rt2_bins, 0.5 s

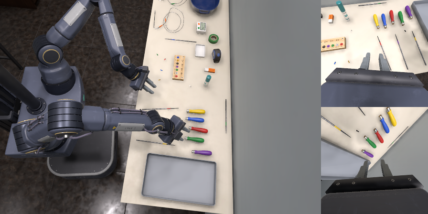R 663 -181 175, 61 1 -79, 60 65 47, 36. L 532 82 116, 64 -21 -74, -37 -93 -6, 26. Base. Camera 518 -477 1150, 4 40 -91, 100 -4 3

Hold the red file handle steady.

0 178 175 70 57 146 187 171 156 85 103 119 130 186 196 128 128 128
